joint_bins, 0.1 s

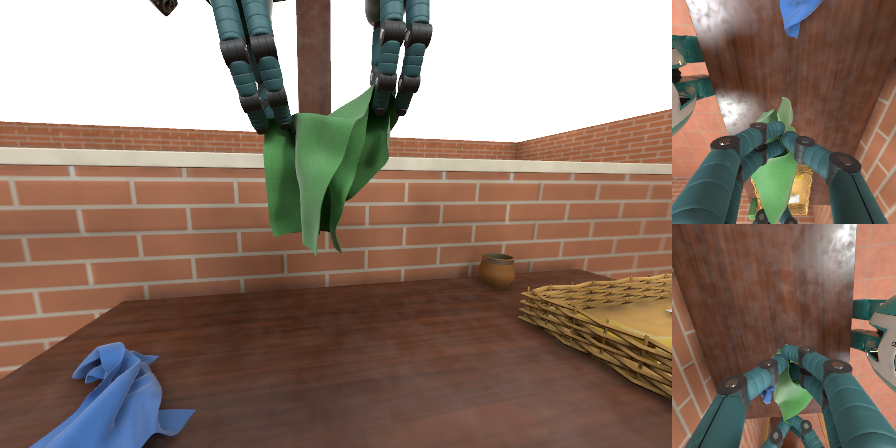R joints 113 49 -63 88 110 -108 -112, 444 -89 386, 0 0 -100, -100 0 0, 0, tips 0 -4 146, 12 5 147, -12 7 148. L joints 136 51 -103 91 -44 73 57, 442 31 364, 1 -21 -98, 100 1 0, 0, tips 0 7 143, 12 -7 145, -12 -7 145. Torso joints 479. Base. Head -6 9. Camera 200 -9 292, 98 -10 -15, -10 -99 0

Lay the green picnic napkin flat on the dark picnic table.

128 128 128 128 128 128 128 0 128 128 128 128 128 128 128 128 128 127 130 129 129 128 128 126 25 128 132 129 128 124 129 128 125 129 128 128 128 128 128 128
